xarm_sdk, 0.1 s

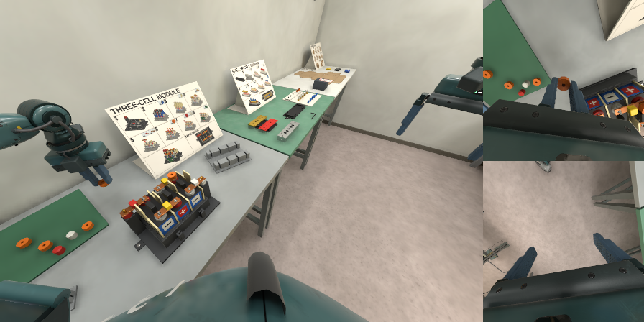R 451 -387 297, -1 -1 -100, 71 70 -1, 110. L 397 461 133, 1 0 -100, 37 -93 0, 23. Base. Camera 113 9 496, 75 8 -66, 10 -99 0
right.set_servo_cartesian([450.9, -386.9, 297.1, -179.4, 0.0, 134.4])
right.set_gripper_position(850)
left.set_servo_cartesian([396.7, 461.1, 132.7, 179.9, -0.7, 21.5])
left.set_gripper_position(179)
base.move(0.0, 0.0, 0.0)

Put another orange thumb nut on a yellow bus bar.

right.set_servo_cartesian([450.9, -387.0, 297.0, -179.5, 0.0, 134.5])
left.set_servo_cartesian([399.9, 401.9, 154.0, 179.6, -0.1, 33.6])
left.set_gripper_position(0)
